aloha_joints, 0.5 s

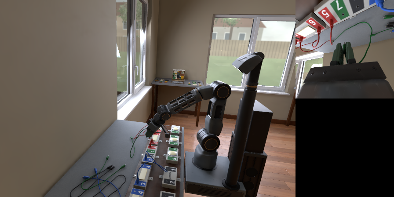R joints -13 -11 132 -25 36 47, 421 32 141, 46 -16 -88, 30 95 -1, 11. Torso joints 403. Base. Camera 259 1029 677, 17 -94 -29, -98 -19 4
[-0.219, -0.194, 2.310, -0.439, 0.635, 0.825, 0.12, 0.403, 0.000, 0.000, 0.000]

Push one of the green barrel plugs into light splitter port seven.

[-0.245, -0.120, 2.388, -0.458, 0.554, 0.954, 0.00, 0.403, 0.000, 0.000, 0.000]
